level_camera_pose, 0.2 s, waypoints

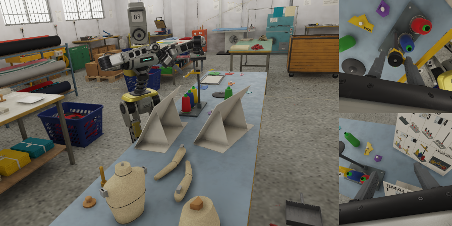R 43 336 1546, 70 71 8, 12 -1 -99, 75. L 184 401 1828, 0 100 0, -100 0 -2, 41. Base. Camera 712, -2 37 93, 100 6 0
R511584636570571508512499401075 L546600707500600500400500498041 B500500500

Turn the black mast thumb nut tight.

L546600707499600500403499477040
